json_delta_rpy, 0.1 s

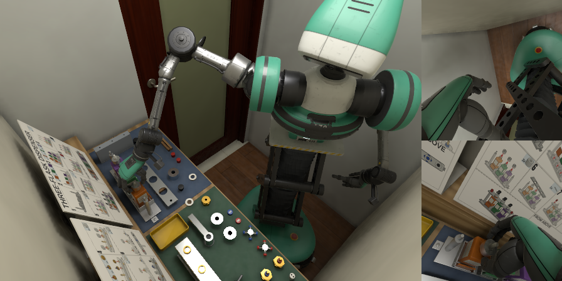R 316 -614 1000, -1 1 -100, 68 -73 -1, 36, tips 15 21 124, 23 72 126, 6 72 125, -10 40 63, -22 39 57. L 25 209 834, -37 -74 -56, 25 -66 71, 96, tips 15 12 123, 21 -106 124, 4 -106 125, -13 -107 122, -28 -104 102. Base. Camera 766 -238 1846, -64 -13 -76, -19 98 0

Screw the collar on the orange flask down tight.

{"right": {"position": {"x": 0.2, "y": 0.1, "z": 0.3}, "rotation": {"roll": 0.0, "pitch": -0.1, "yaw": 5.2}, "ring": {"ring_x": 0.0, "ring_y": -0.1, "ring_z": 1.1}}}
